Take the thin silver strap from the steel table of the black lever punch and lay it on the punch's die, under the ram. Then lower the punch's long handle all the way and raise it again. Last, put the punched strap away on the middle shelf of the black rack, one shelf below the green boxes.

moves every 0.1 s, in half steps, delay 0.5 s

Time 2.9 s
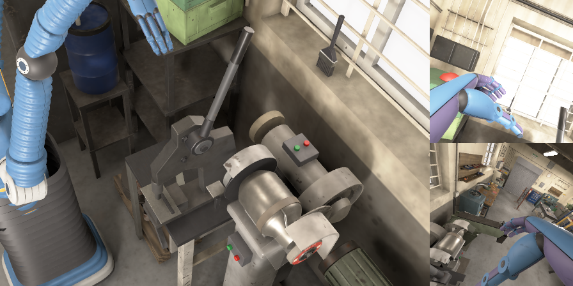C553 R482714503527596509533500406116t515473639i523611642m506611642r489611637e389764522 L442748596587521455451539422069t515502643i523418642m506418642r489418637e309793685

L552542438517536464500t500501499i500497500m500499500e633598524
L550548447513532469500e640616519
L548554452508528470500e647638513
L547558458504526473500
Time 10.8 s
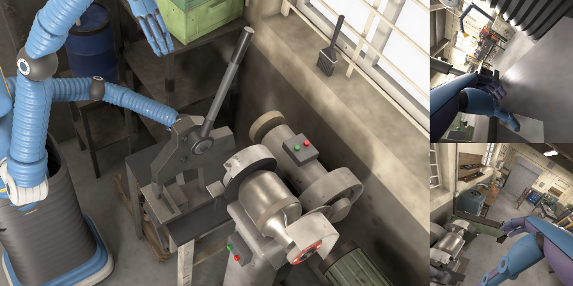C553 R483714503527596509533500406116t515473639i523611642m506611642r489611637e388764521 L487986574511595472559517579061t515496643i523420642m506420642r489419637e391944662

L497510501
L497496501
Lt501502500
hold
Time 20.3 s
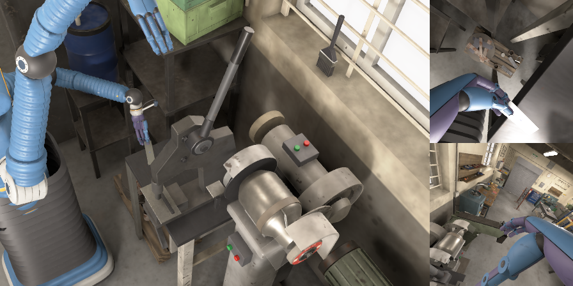C553 R482714504527596509533500406116t515473639i523611642m506611642r489611637e388763522 L454993619531534411511406468000t515468644i523454642m506453642r490457638e325960699

L496444485502494501500
L490440466502492501500e509496500
L484442441502488501500
L477444418502486501500
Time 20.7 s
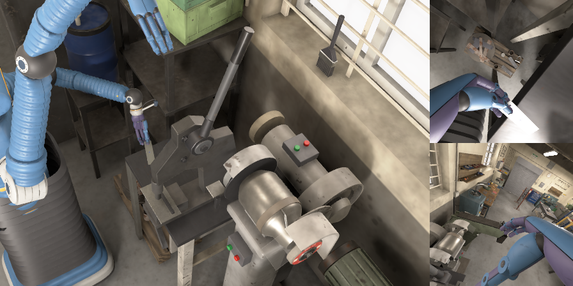C553 R482714504527596509533500406116t515473639i523611642m506611642r489611637e388763522 L454992619531534411511406468000t515467644i523454642m506453643r490459638e325960699

L475444408502486501500
L475448408502486501500
L476454411502486501500
L477458414500488500500
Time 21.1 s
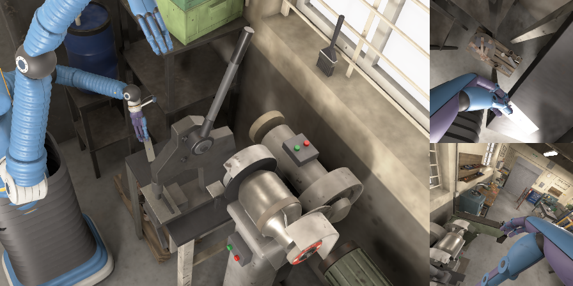C553 R482714504527596509533500406116t515473639i523611642m506611642r489611637e388763522 L453981614535535413513406467000t515467644i523454643m506453643r490459638e326958699

L476464417497488501500
L477466420497488501500
L478470421498488499500
L482474431498490499500
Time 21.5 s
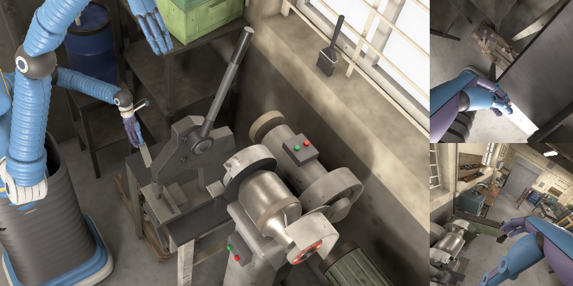C553 R482714503527596509533500406116t515473639i523611642m506611642r489611637e388763522 L449971596544537418517407467000t515467644i523454643m506453643r490459638e333960696

L486480447498492499500
L491486469
L495494487500498500500
hold
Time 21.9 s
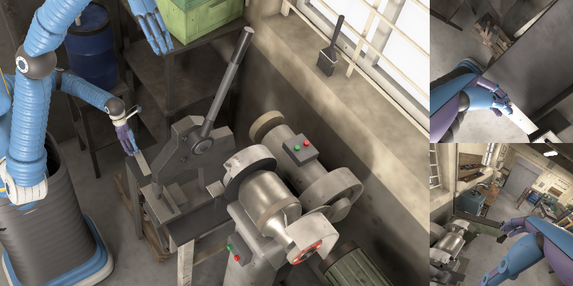C553 R482714503527596509533500406116t515473639i523611642m506611642r489611637e388763522 L445964580552536422520407470000t515467644i523454643m506453643r490459638e341964690

hold
L498496499
L500496496
L508498484
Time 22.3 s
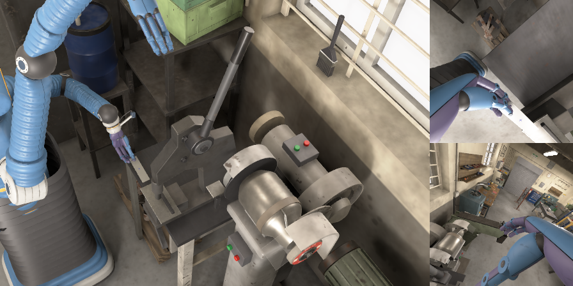C553 R483714503527596509533500406116t515473639i523611642m506611642r489611637e388763522 L443960571556536425521407471000t515467644i523454643m506453643r490459638e345966686

L517502468
L524504454
L529508445501500498500
L532512442
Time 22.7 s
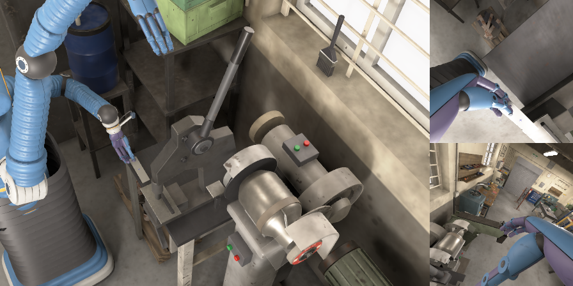C553 R483714503527596509533500406116t515473639i523611642m506611642r489611637e388763522 L443960571556536425522407472000t515467644i523454643m506453643r490459638e345966686

L531514444
L526512450t502487499m500507496
L520510459
L518508467
